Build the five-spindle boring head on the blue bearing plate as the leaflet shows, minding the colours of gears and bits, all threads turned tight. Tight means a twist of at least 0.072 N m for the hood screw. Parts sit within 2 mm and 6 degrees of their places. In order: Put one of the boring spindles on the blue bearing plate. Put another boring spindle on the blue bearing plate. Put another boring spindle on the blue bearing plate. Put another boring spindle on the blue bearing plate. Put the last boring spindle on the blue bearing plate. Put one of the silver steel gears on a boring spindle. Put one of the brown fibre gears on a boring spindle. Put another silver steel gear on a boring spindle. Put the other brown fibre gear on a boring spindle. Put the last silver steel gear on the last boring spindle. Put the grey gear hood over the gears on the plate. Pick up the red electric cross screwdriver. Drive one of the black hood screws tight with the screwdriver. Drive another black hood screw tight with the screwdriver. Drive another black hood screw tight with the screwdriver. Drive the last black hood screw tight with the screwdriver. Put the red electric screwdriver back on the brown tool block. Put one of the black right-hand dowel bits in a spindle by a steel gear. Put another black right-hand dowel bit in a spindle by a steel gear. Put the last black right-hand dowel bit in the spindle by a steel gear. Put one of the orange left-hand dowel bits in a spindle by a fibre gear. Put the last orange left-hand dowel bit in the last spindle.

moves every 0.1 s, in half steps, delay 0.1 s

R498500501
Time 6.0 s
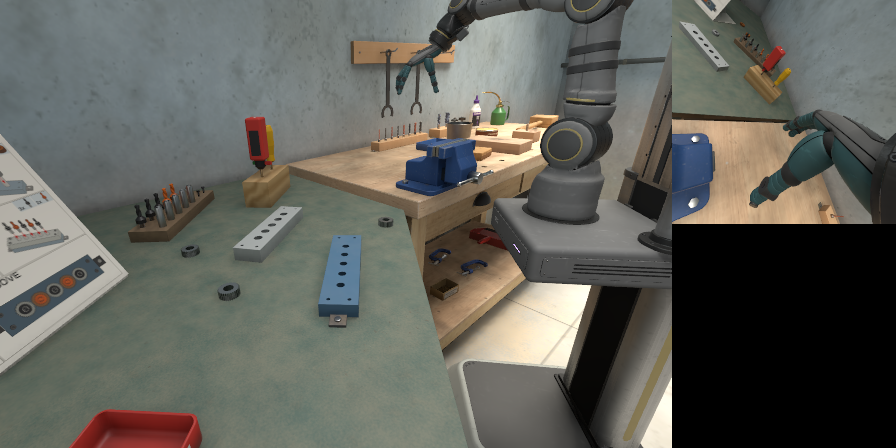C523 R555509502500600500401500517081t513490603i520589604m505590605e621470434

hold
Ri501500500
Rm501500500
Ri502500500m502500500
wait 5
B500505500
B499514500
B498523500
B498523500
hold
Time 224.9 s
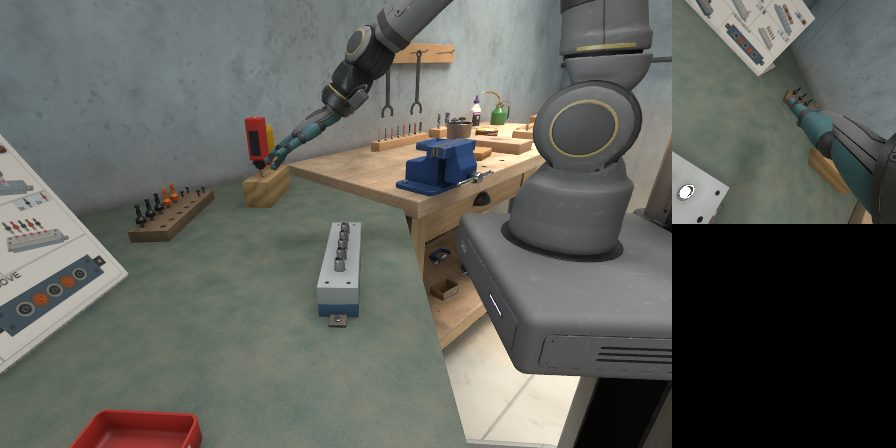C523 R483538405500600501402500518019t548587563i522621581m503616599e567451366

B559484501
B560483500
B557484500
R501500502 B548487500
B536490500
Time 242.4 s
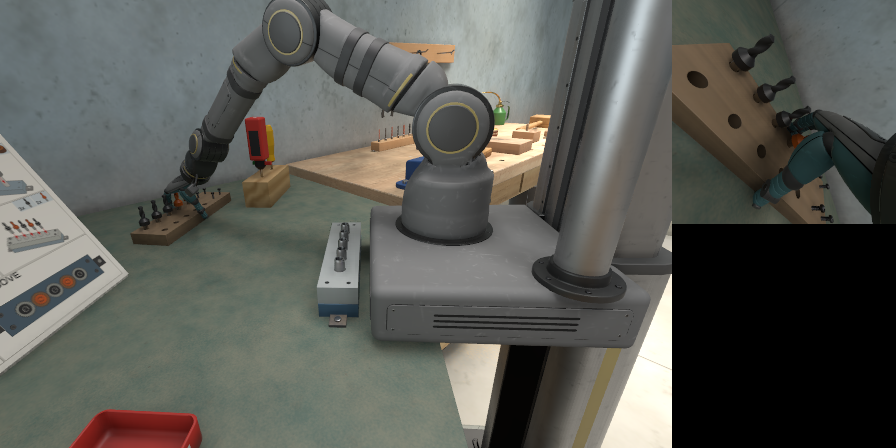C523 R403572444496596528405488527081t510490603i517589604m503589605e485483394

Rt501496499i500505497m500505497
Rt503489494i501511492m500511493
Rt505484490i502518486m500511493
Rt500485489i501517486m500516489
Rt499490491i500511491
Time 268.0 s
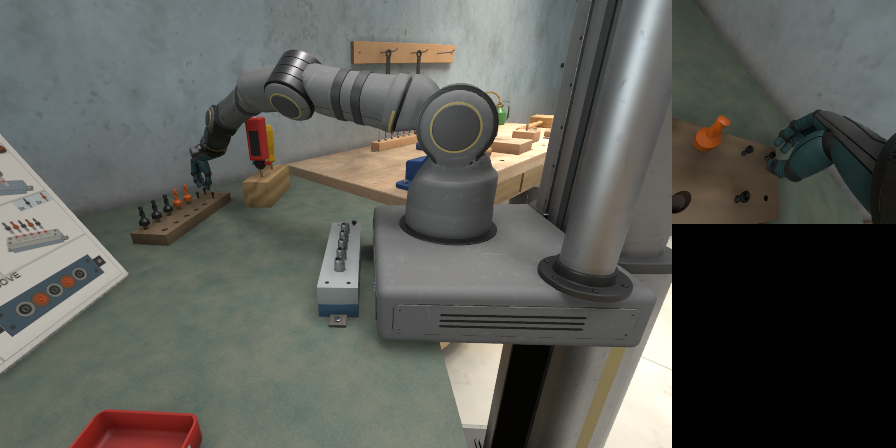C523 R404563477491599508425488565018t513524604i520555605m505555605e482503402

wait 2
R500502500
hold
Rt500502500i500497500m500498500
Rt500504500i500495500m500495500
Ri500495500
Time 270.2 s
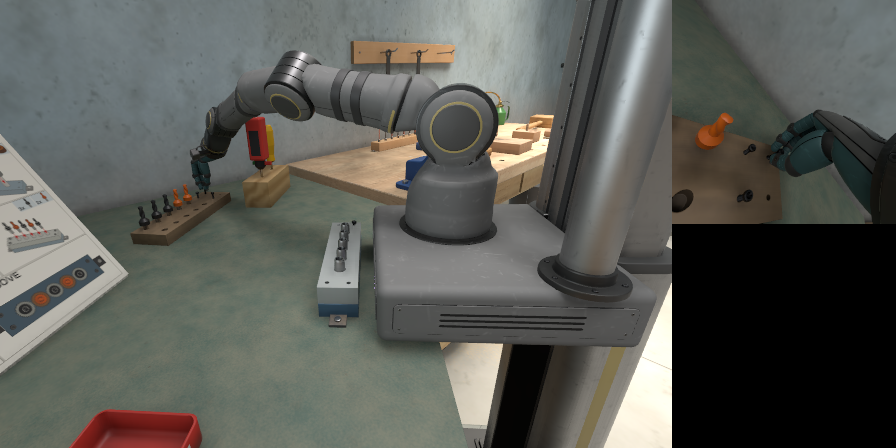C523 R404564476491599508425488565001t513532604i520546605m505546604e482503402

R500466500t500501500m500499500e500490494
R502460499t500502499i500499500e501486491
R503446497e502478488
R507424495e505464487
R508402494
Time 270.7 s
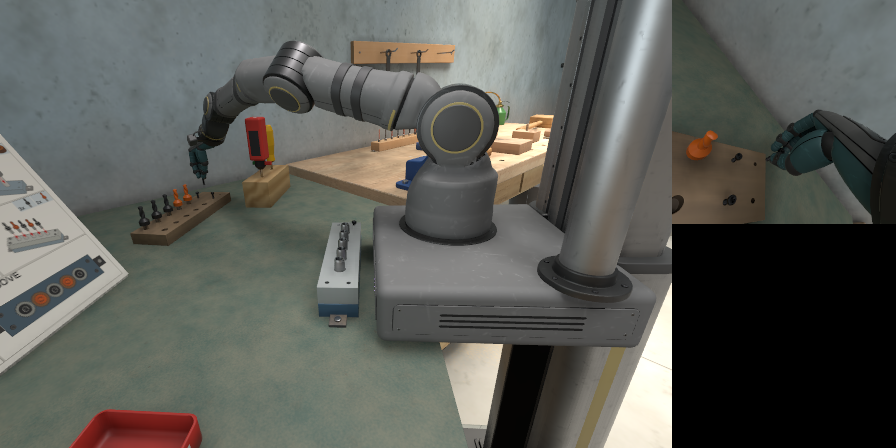C523 R405555476491599508425488565000t513533603i520545605m505546605e482499400

R510384494
R511374491
R511370491
R511372491
R510384494
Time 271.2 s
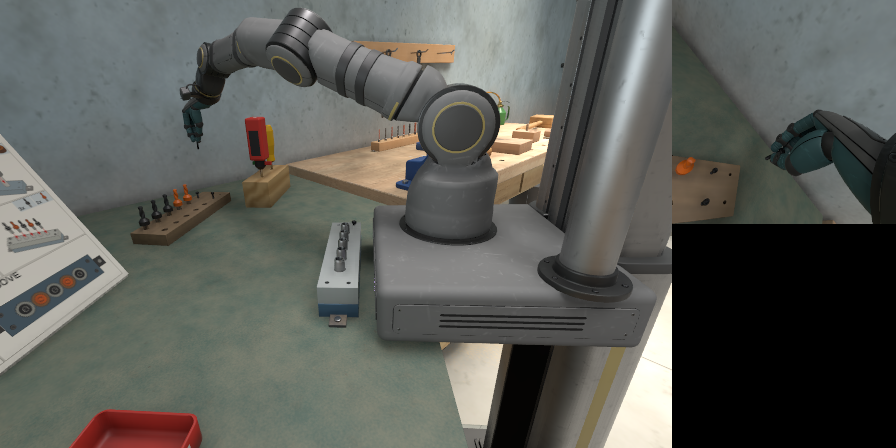C523 R407529474491599508425488565000t513534603i520545605m505546605e485489398

R509402496
R507430497
R504454498
R501476497
hold
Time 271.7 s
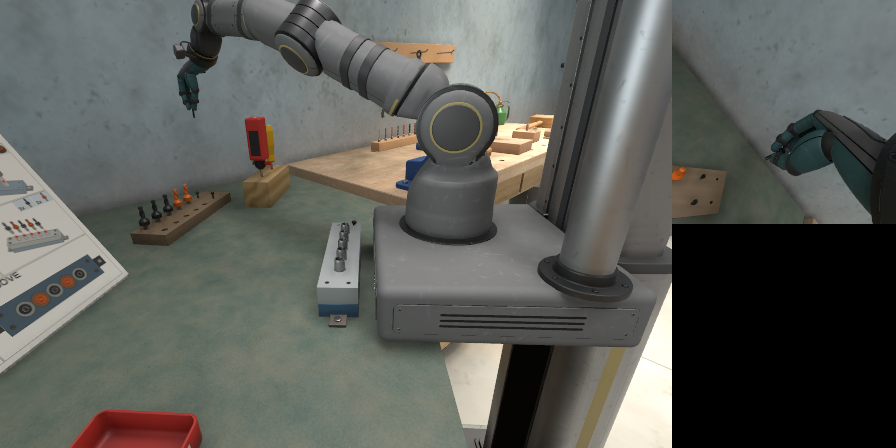C523 R408511473491599508425488565000t513534603i520545605m505546605e488485401

hold
hold
hold
B492502500
B478506500
B463510500
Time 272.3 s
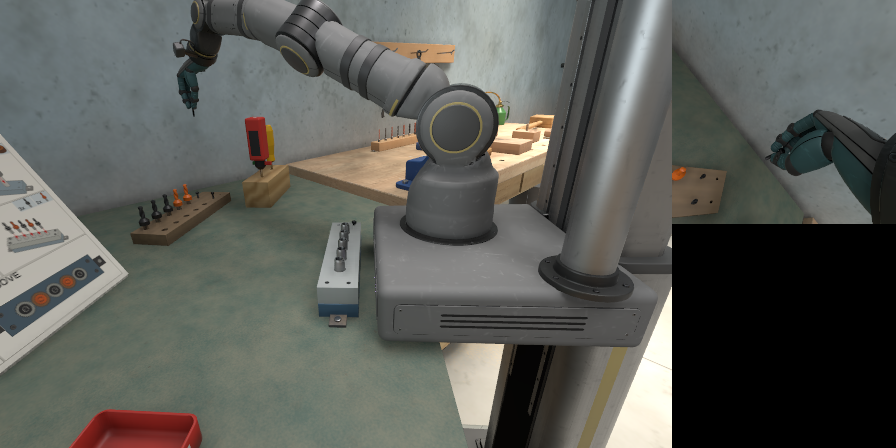C523 R409511473492599508425488565000t513534603i520545605m505546605e489485401

B451512500
B443514500
B440515500
B443515500
B451512500
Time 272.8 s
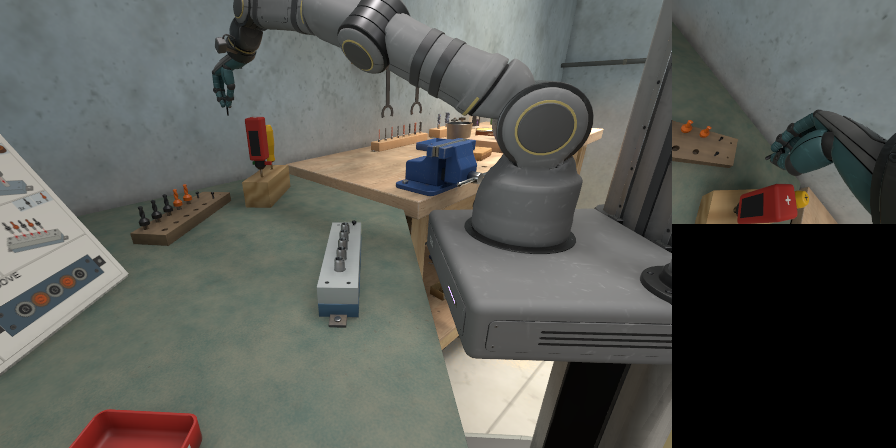C523 R436510464491599508425488565000t513534603i520545605m505546605e513485393

B463509500
B479505500
B490499500
B490488499
B483478498
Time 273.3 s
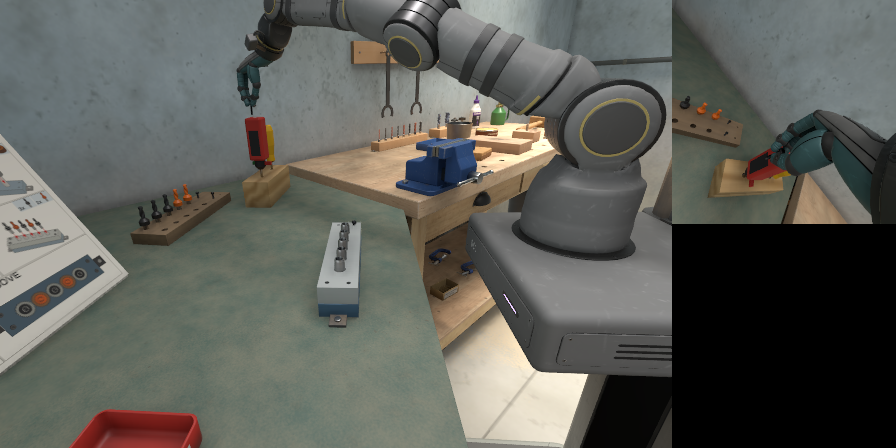C523 R448511460491599509425488565000t513534603i520545605m505546605e529485388

R507496506498500501500 B479475497
B484481498
hold
hold
hold
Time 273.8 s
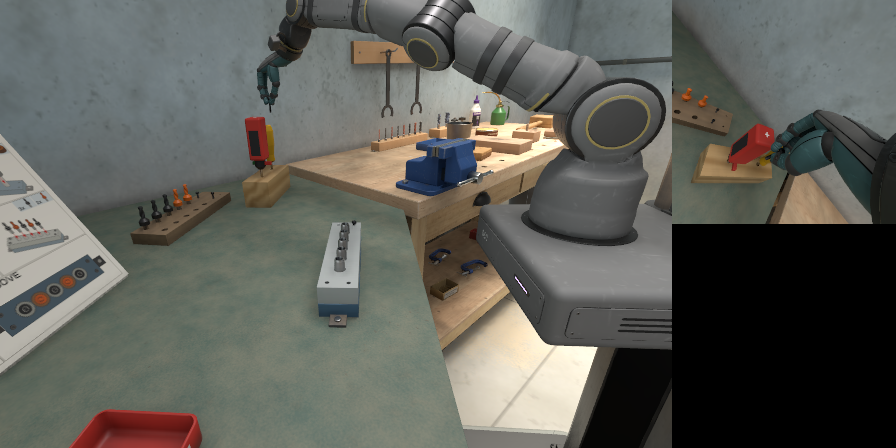C523 R458510469491599508425488566000t513534603i520545605m505546605e537485397

hold
hold
hold
hold
R505504491500496500500
R511510480500492500500
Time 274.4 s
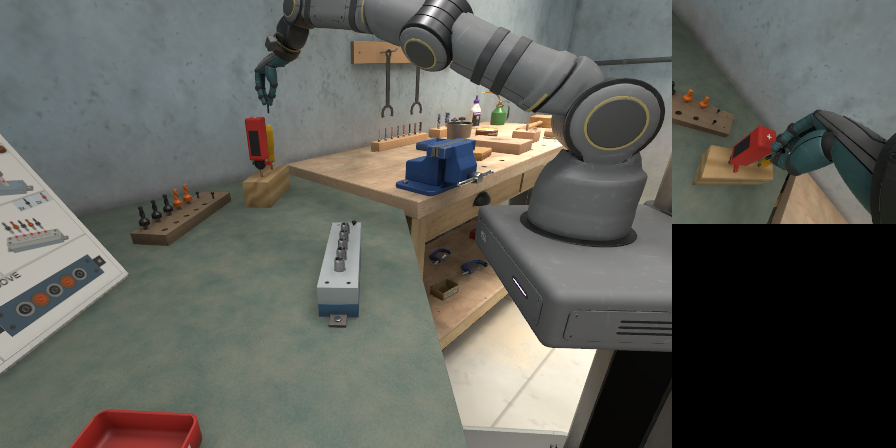C523 R457510469491599508425488566000t513534603i520545605m505546605e537485396

R526522457499484498500
R537534437498478496500
R553548413498470494500
R561560395500462494500
R569566383499458492500
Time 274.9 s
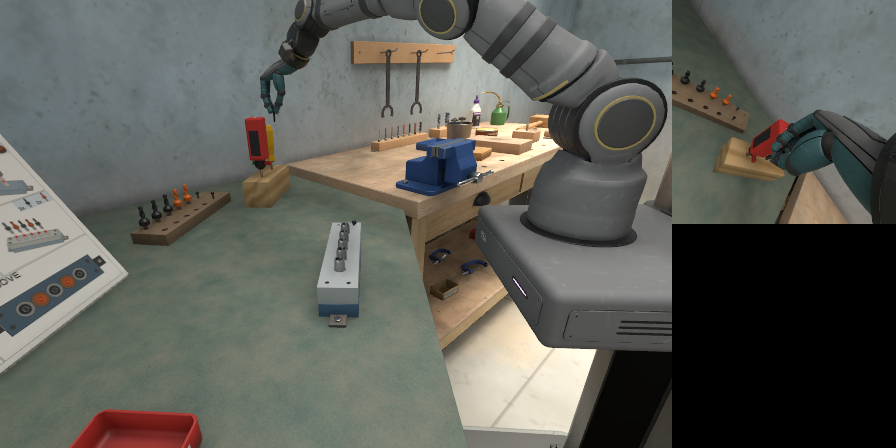C523 R461515461491599507419489558000t513534603i520545605m505546605e540473384

R572570380497456493500
R572570380496456491500
R572570380497456493500
R572568380497454493500
R572568380497454493500
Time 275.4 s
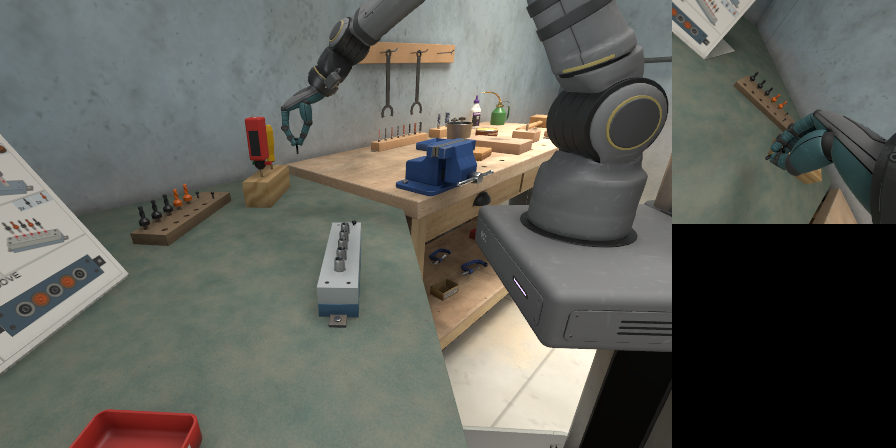C523 R478531432494600504404494526000t513534603i520545605m505546605e558458375

R571568382496456491500
R568568386497458493500
R559564400497462493500
R547558420498468494500
R530548451496480495500
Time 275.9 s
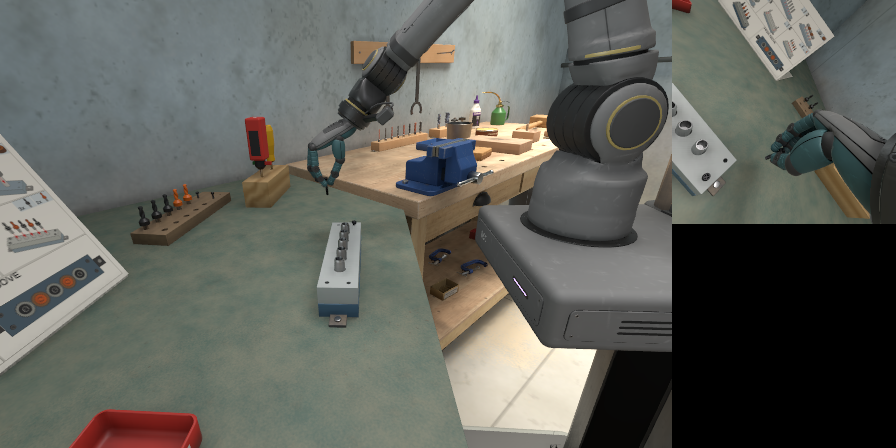C523 R492545408498600502400498496000t513534603i520545605m505546605e572453374

R517538473497490497500
R507522491
R501510497
hold
hold
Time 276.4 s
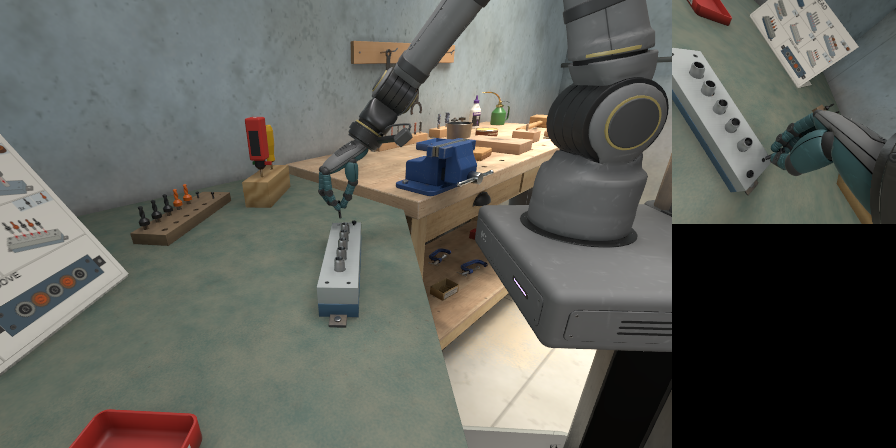C523 R498553399500600500401500484000t513534603i520545605m505546605e570453374

hold
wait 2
R499508503
R498516505
R496518506
R493514505e481506495
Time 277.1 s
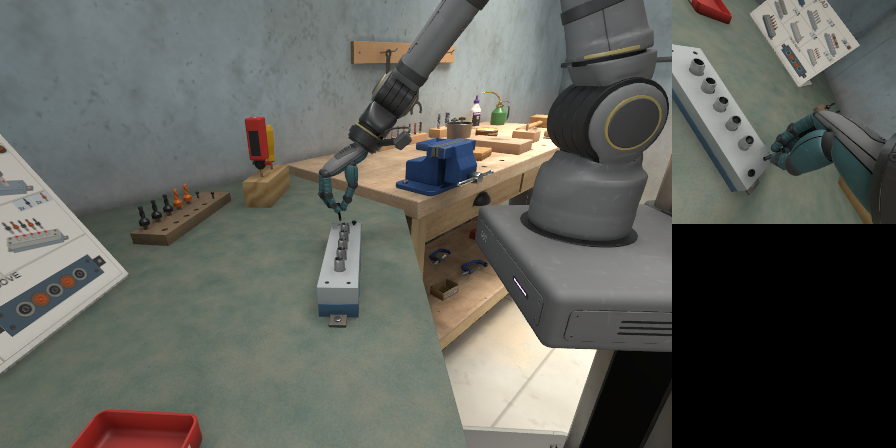C523 R497555399500600500401500484000t513534603i520545605m505546605e569454374

R494508502
R494506502
R494504502
R495506504
R498506501
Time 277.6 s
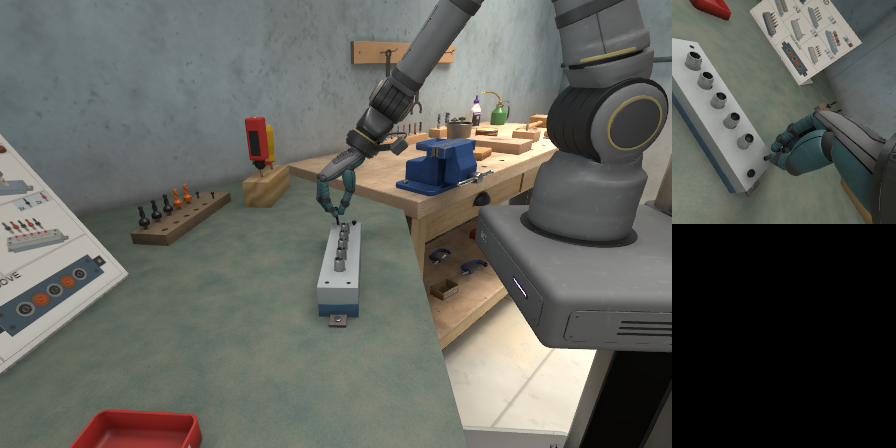C523 R496557400500600500401500484000t513534603i520545605m505546605e566455374

R502506499
R504504498
R506504498
hold
hold
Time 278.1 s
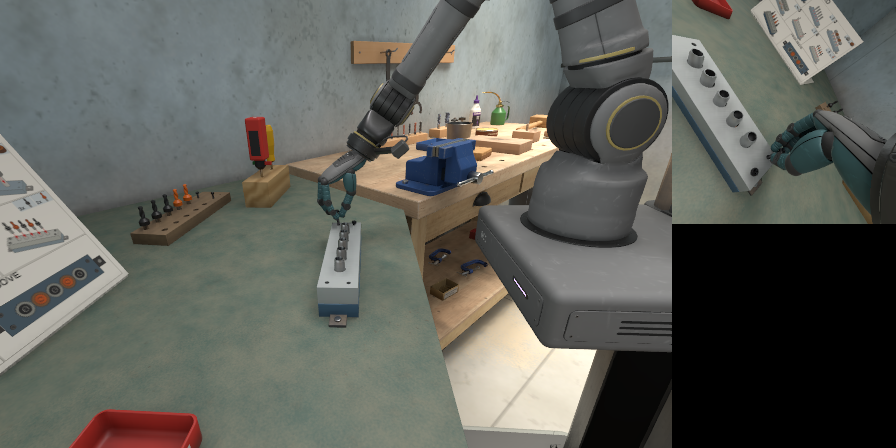C523 R497558400500600500401500484000t513534603i520545605m505546605e565455374

hold
R499504503
R499510503
R500514500
R500512500
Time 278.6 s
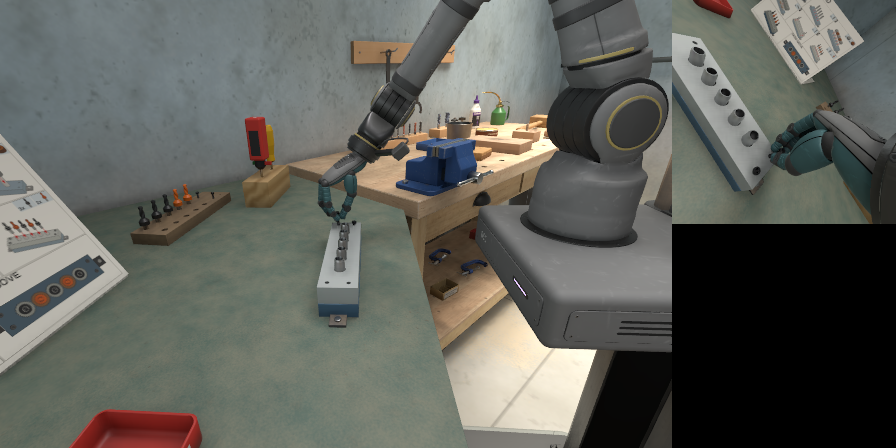C523 R497560400500600500401500484000t513534603i520545605m505546605e564455374

R500508500
hold
hold
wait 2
Rt500498501i500502501m500502500
Rt500494501i500506501m500506500
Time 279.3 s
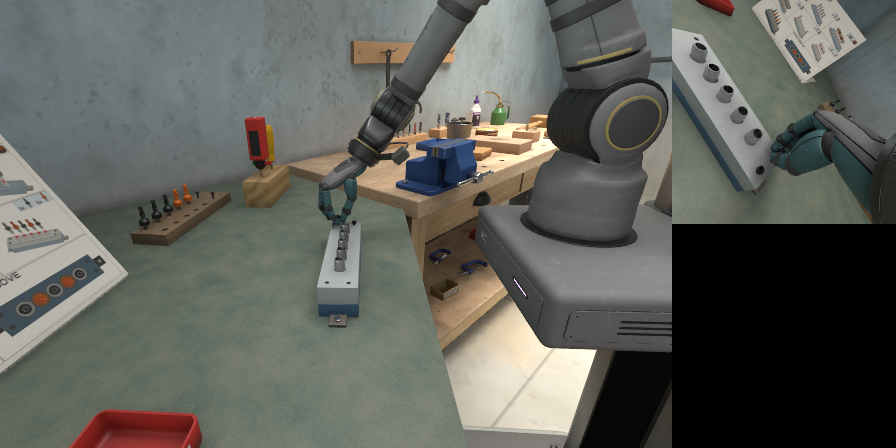C523 R497561399500600500401500484000t513534603i520545605m505546605e563456374

Rt500491501i500509500m500508500
Ri500507500m500507500
hold
hold
hold
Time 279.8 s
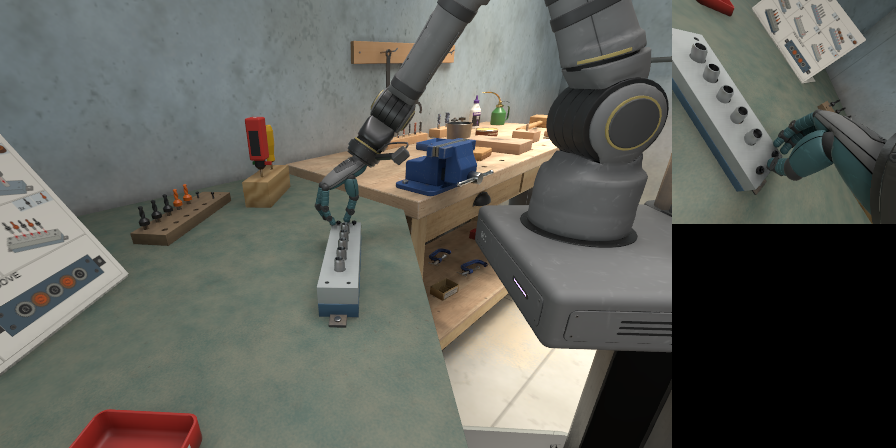C523 R497561399500600500401500484017t513525604i520554605m505554605e563456374

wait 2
R499494503
R499486503
R500472500
R500464500
R500464500
R498472501
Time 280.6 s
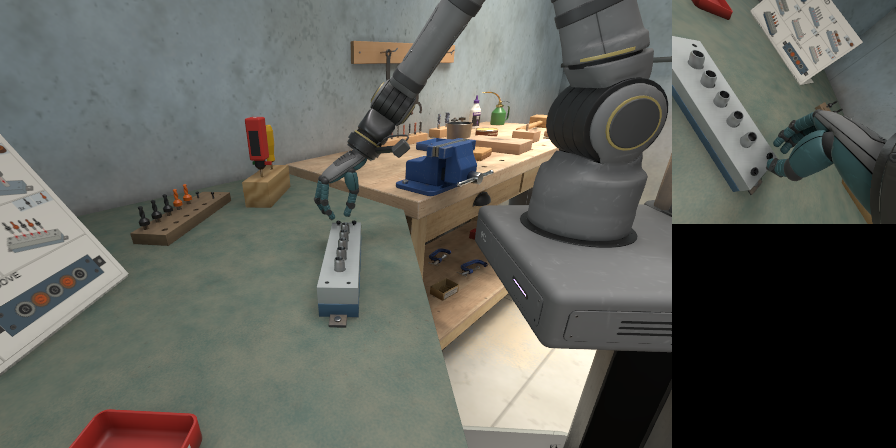C523 R497557399500600500401500484017t513525604i520554605m505555605e567455374

hold
hold
hold
hold
B508500500
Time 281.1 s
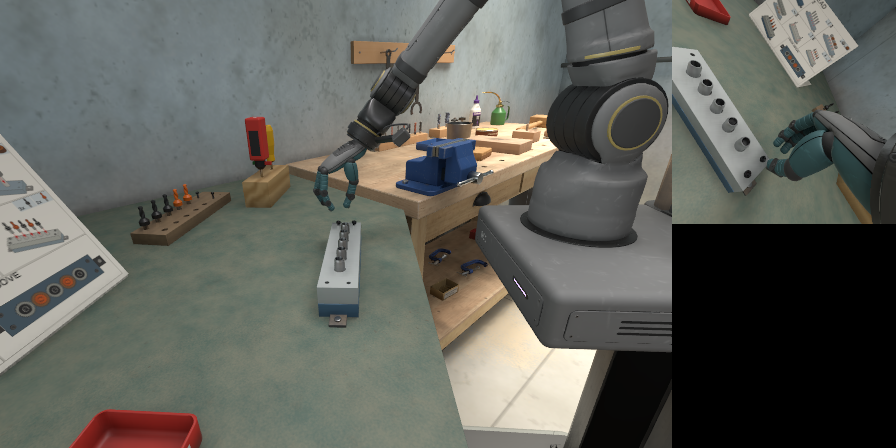C523 R497554399500600500401500484017t513525604i520554605m505555605e569454374

B522499500
B538499500
B550498499
B558498499
B562498499
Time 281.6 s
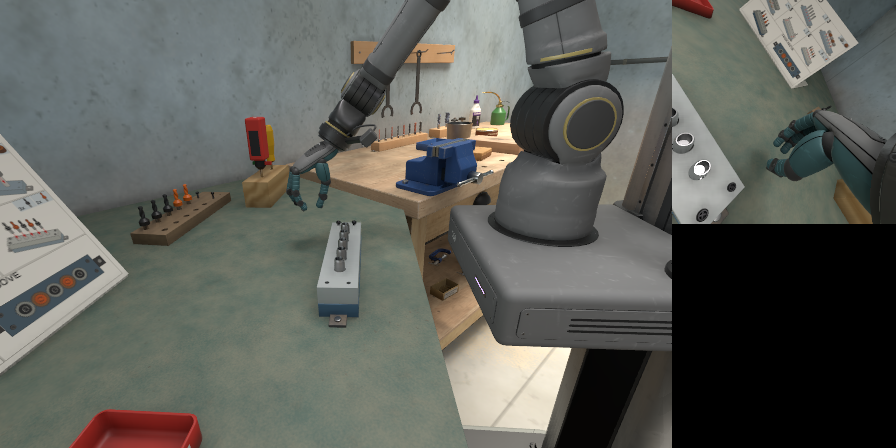C523 R481554402500600500401500484017t513525604i520554605m505555605e556454375

R501498502 B561499500
B555499500
B545499500
B531499500
B515499500
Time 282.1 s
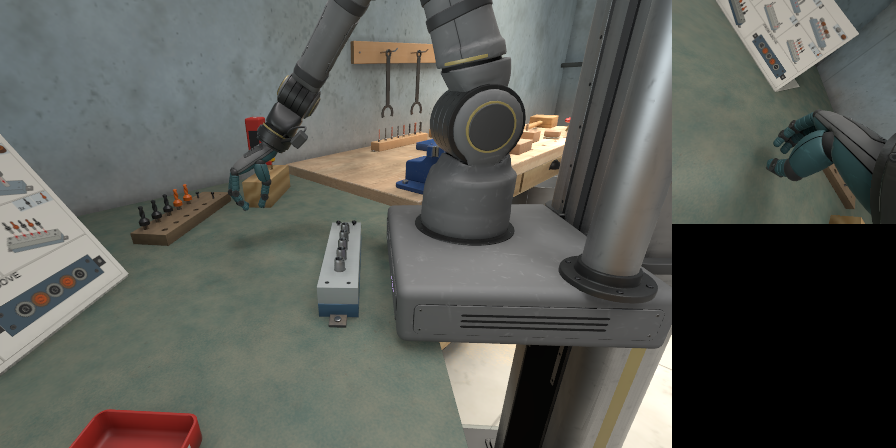C523 R454554405501600500401500484017t513525604i520554605m505555605e529454379

hold
hold
hold
hold
hold
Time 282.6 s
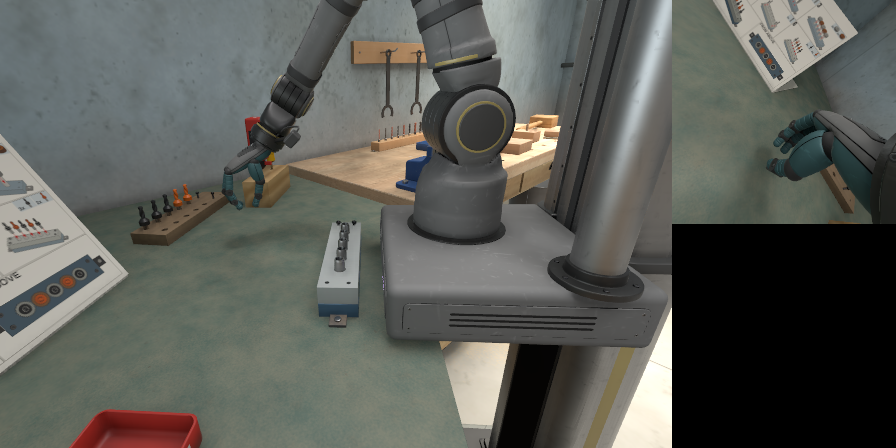C523 R453553405500600500401500484017t513525604i520554605m505555605e525454380

hold
R493500509500504500500
R485500521500508500500
R473498544500518500500
R459498564500526500500
R444498590500536500500
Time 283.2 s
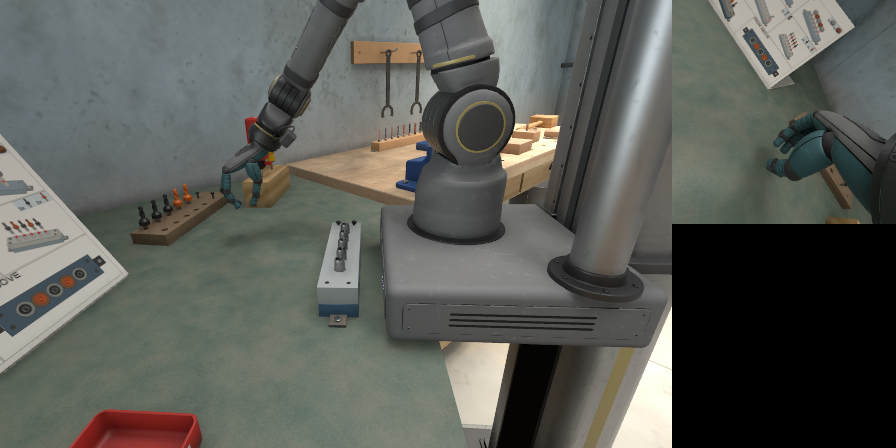C523 R450553409500600500401500488017t513525604i520554605m505555605e523454380

R430498609500544500500
R423498623500550500500
R418496627501552502500
R418496627503554501500
R418496627503554501500
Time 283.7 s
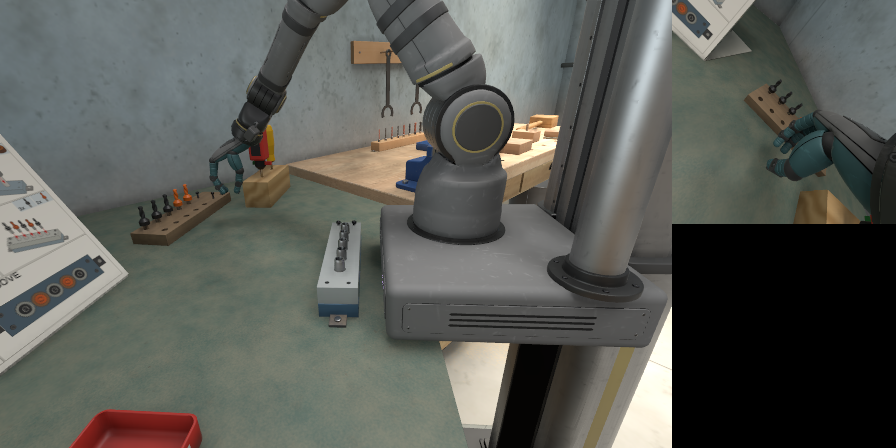C523 R436553432501600499402501521017t513525604i520554605m505555605e506463382

R418498627503554501500
R421498623503552501500e419608529
R432504608503546501500e434608534
R444510586503538501500e452598537
R463518556502524504500e472570533
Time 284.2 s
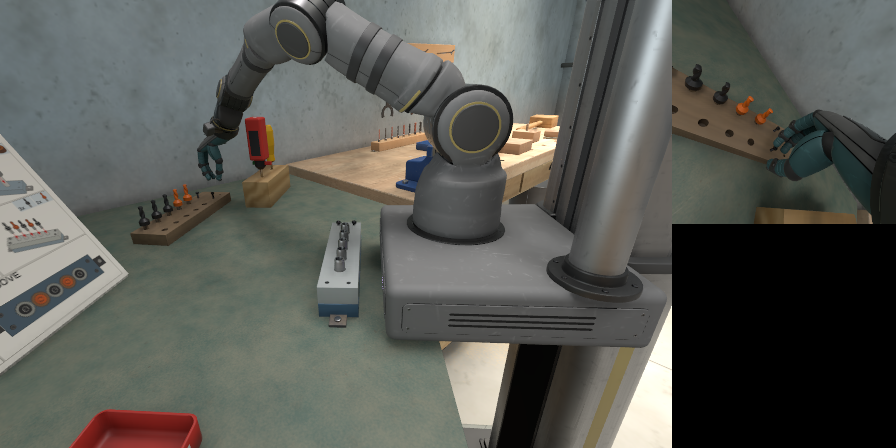C523 R420553457501600499416502554017t513525604i520554605m505555605e488484388

R479520533502512504500
R491514515
hold
hold
R500500500
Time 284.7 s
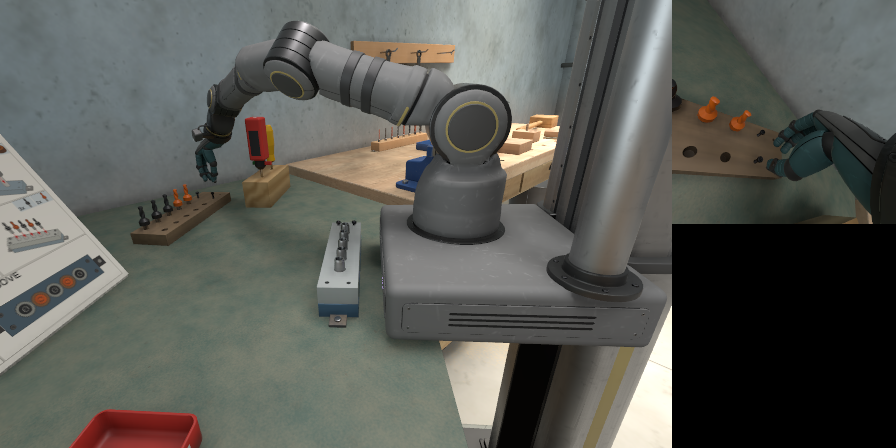C523 R413556467500600500425500566017t513525604i520554605m505555605e484494393

hold
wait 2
R502508499
R501520497
R500540496
R500550494
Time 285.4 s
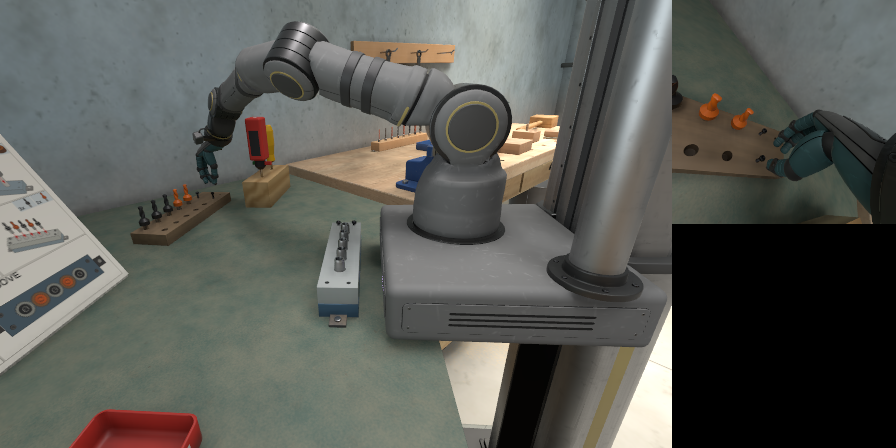C523 R414558467500600500425500566017t513525604i520554605m505555605e484494393

R500550496
R501538497
R500522500
hold
hold
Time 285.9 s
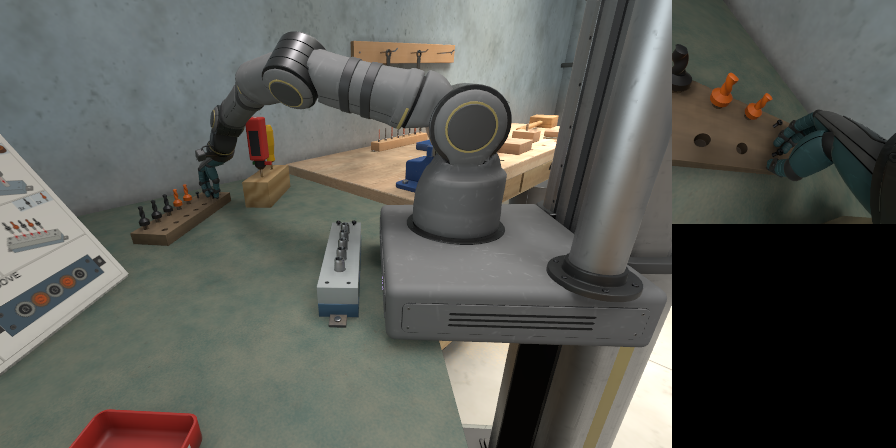C523 R413567466500600500425500566017t513525604i520554605m505555605e483497393

hold
Rt500503500i500497500m500498500
Rt500505500i500495500m500495500
Rt500505500i500495500
Rt500505500i500495500m500495500
Rt500501500i500499500m500499500
Rt500503499i499498499m500499499
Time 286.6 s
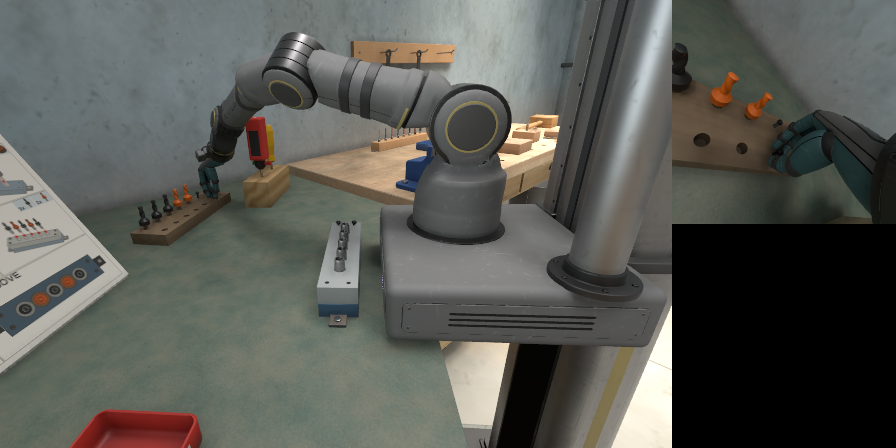C523 R413567466500600500424500566007t513530605i520549606m505550605e483497393

Rt500501500i500499500m500499500
Rt500503499i500498500m500498500
Ri500498500
Rt499500500i500499500
Rt500501500i500499500
hold
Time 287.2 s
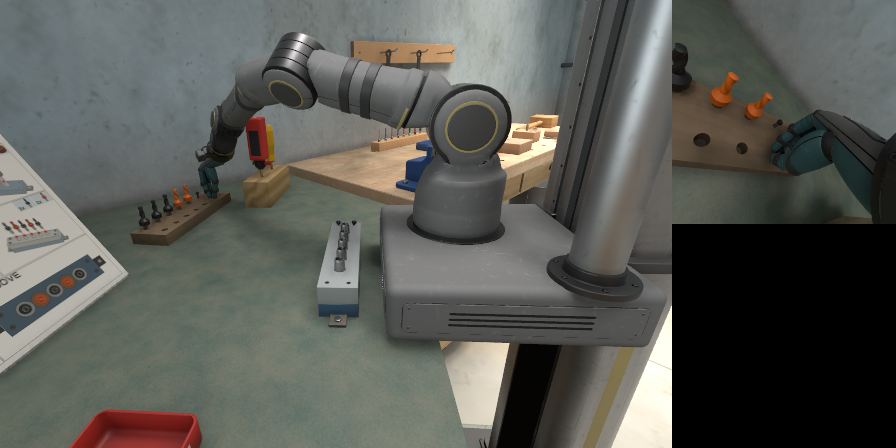C523 R413567466500600500424500566002t513533604i520546605m505547605e483497393

Rt500498500i500501500
R500496500t500501500i500499500m500499500
R500492500
R500486500
R500482500m500499500
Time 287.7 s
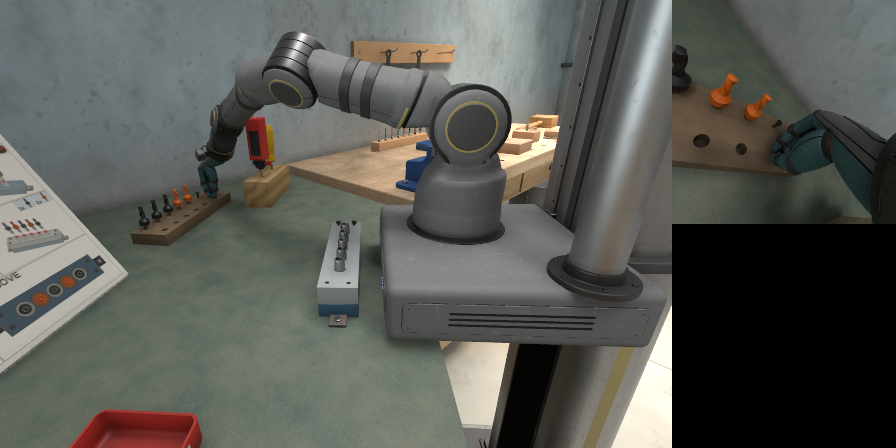C523 R413566466500600500424500566000t513533604i520545605m505547605e483497393

R500476500
R500472500
R500470500i500501500
R500468500
R500460500t500499500
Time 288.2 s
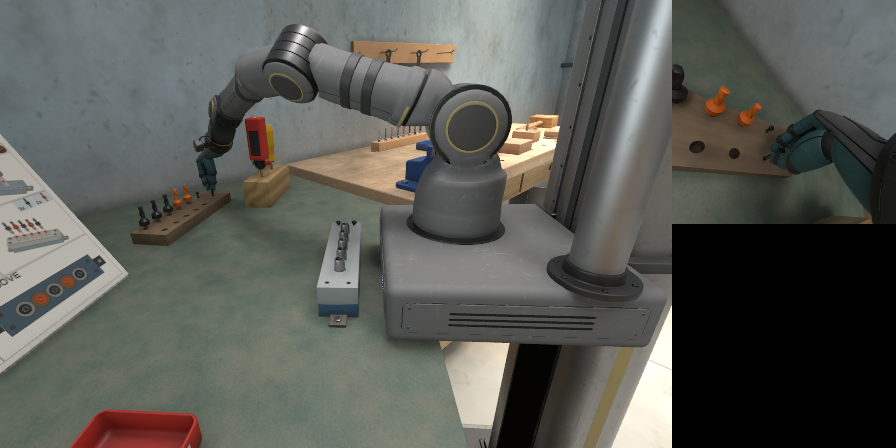C523 R413561466500600500425500566000t513534604i520545605m505546605e484495393

R500446500
R500422500
R500402500
R500396500
R503404501t500501500
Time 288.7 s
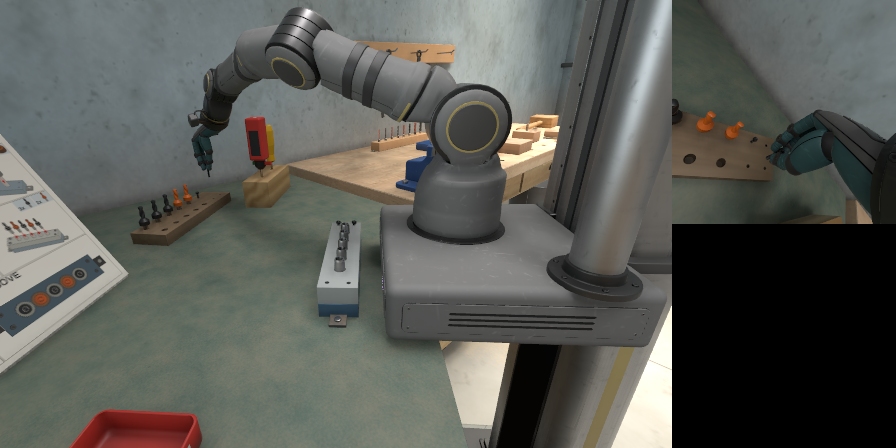C523 R413545466500600500424500566001t513533604i520546605m505546605e486490392

R503428501
R500450500e503496501
R500476500
hold
hold
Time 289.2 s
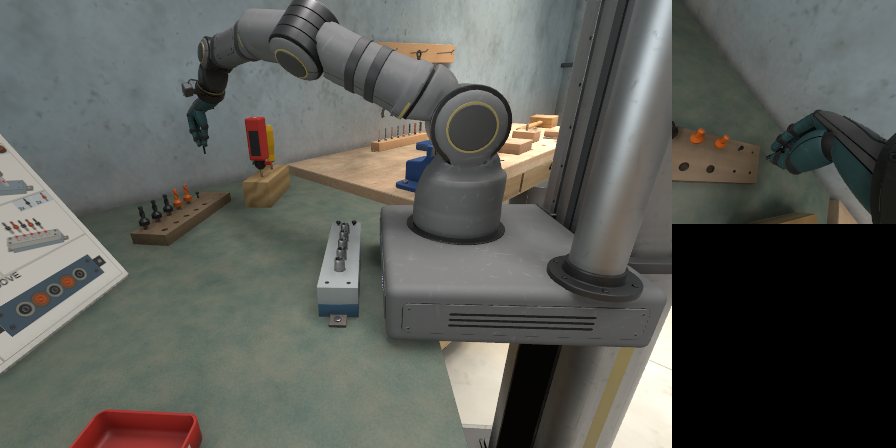C523 R414533466500600500425500566000t513533604i520546605m505546605e487487392

Rt500499500
hold
hold
B492502500
B478506500
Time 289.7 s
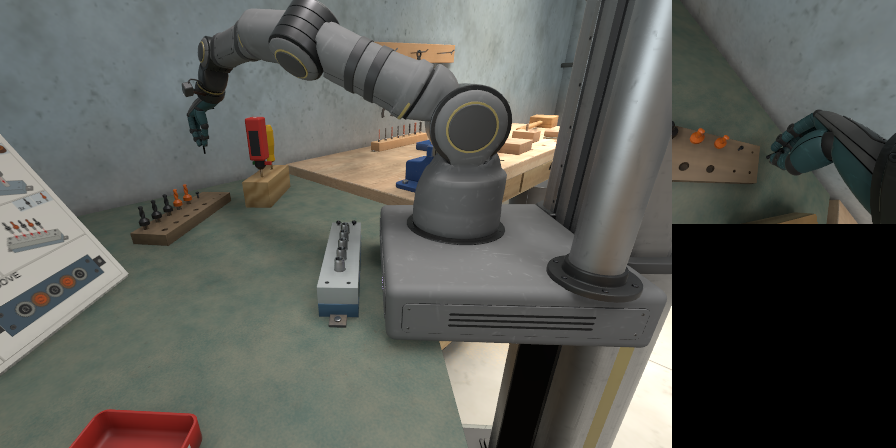C523 R414533466500600500425500566001t513533604i520546605m505546605e487487392

R504496498t500501500 B462510500
B450513500
B443514500
B442515500
B446514500
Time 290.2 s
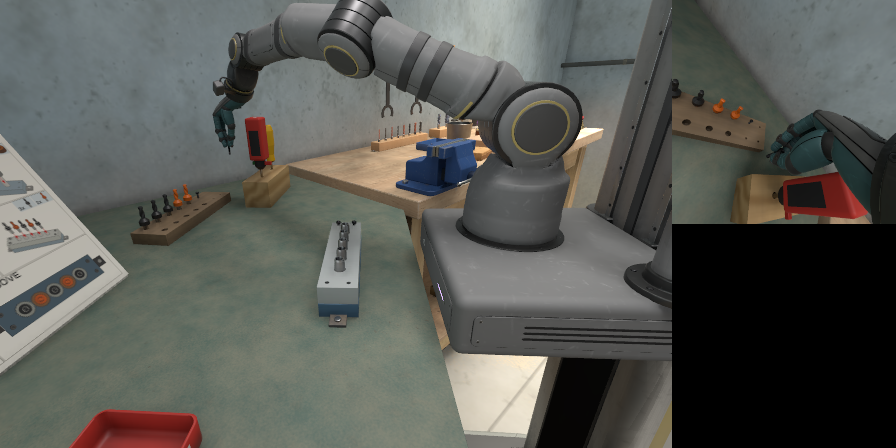C523 R432533459500600500425500566000t513533604i520546605m505546605e506487386

B456512500
Rt500499500 B470508500
B485503500
B490493501
B486483502
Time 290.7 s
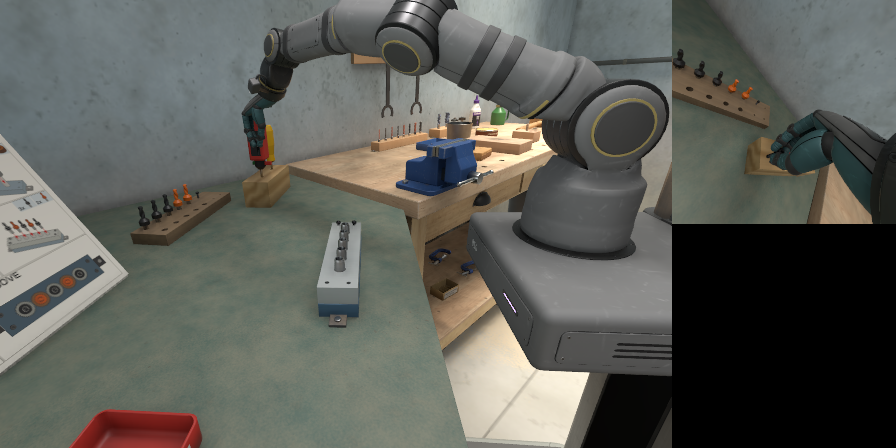C523 R451532452500600500424500566001t513533604i520546605m505546605e524487379

Rt500501500 B480476502
B481479501
B489488501
hold
hold
